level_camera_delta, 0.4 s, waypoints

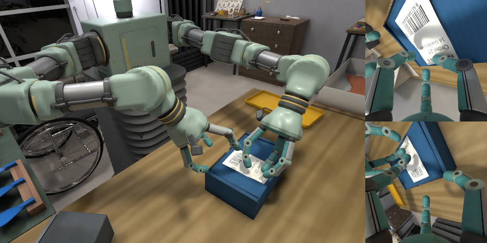R 59 363 402, 57 81 12, -79 52 31, 80, tips 0 -62 145, 38 23 147, -33 19 147. L 172 389 368, -42 82 -39, 59 57 56, 34, tips 0 23 146, 28 -14 148, -19 -11 147. Base. Camera 485, -3 56 83, 100 5 0

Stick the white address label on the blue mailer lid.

R423461433489483520481t500522502i495496500m500500500 L498513497500500500507t500519505i491503499m500499500 B500500500
